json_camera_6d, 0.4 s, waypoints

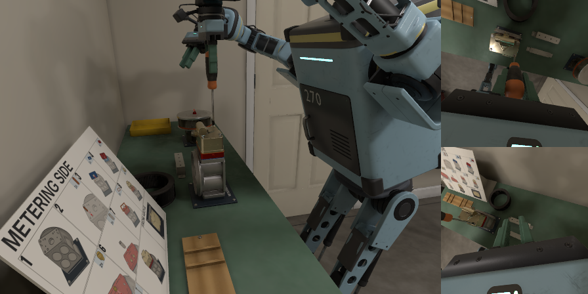R -121 -288 973, -44 88 -16, -70 -23 68, 20. L -25 -221 785, 2 93 36, -25 -35 90, 29. Base. Camera 1276, -3 -94 -35
{"right": {"position": [-0.121, -0.288, 0.973], "rotation": [-0.562, -0.406, -0.721, -0.701, -0.229, 0.675], "gripper": 0.020}, "left": {"position": [-0.025, -0.221, 0.785], "rotation": [-0.969, 0.108, -0.222, -0.246, -0.348, 0.905], "gripper": 0.029}, "base": [0.000, 0.000, 0.000]}

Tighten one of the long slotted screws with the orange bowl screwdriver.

{"right": {"position": [-0.121, -0.288, 0.973], "rotation": [-0.562, -0.406, -0.721, -0.701, -0.229, 0.675], "gripper": 0.020}, "left": {"position": [-0.026, -0.220, 0.788], "rotation": [-0.979, -0.051, 0.199, 0.204, -0.351, 0.914], "gripper": 0.011}, "base": [0.000, 0.000, 0.000]}
